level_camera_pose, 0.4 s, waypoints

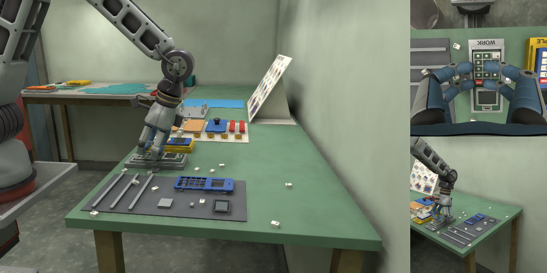R -148 288 732, -34 94 4, 11 0 99, 16, tips 18 -16 131, 18 16 131, -18 16 131, -18 -16 131. Base. Camera 1141, 0 31 95, 100 0 0
R463572433466594504511500599016t500500500i500500500m500500500r500500500 B500500500

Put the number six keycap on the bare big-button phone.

R465567429464593504512500599016
